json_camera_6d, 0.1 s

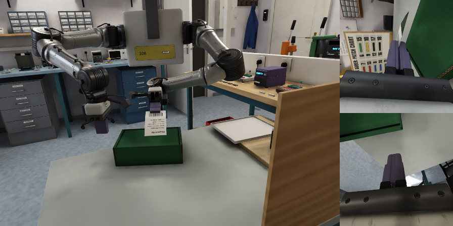R -231 57 725, 5 94 34, -1 34 -94, 0. L -55 -6 804, 2 62 -79, 5 79 62, 0. Camera 429, -5 -94 -34
{"right": {"position": [-0.231, 0.057, 0.725], "rotation": [0.999, -0.040, -0.021, -0.006, 0.344, -0.939], "gripper": 0.000}, "left": {"position": [-0.055, -0.006, 0.804], "rotation": [-0.999, 0.050, 0.011, 0.046, 0.786, 0.616], "gripper": 0.000}}

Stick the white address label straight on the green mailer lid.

{"right": {"position": [-0.230, 0.057, 0.725], "rotation": [0.999, -0.041, -0.021, -0.006, 0.344, -0.939], "gripper": 0.000}, "left": {"position": [-0.078, -0.001, 0.811], "rotation": [-0.999, 0.045, 0.019, 0.047, 0.787, 0.615], "gripper": 0.003}}
